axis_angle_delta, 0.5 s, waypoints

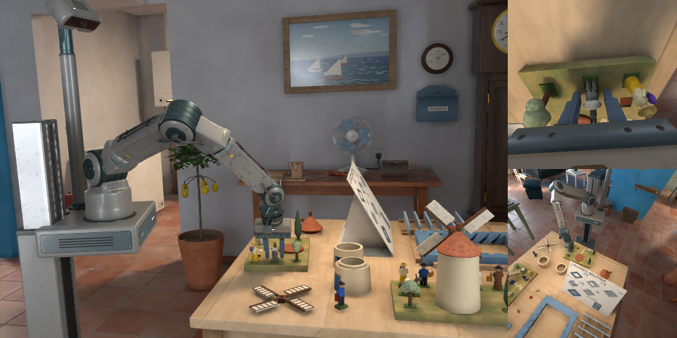R 581 -40 845, 5 29 -95, -99 16 0, 36. Base. Camera 479 -1531 1347, 3 99 -15, 100 -4 -4

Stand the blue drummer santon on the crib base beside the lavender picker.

position: 0.0 -0.8 4.2
base: 0.0 0.0 0.0
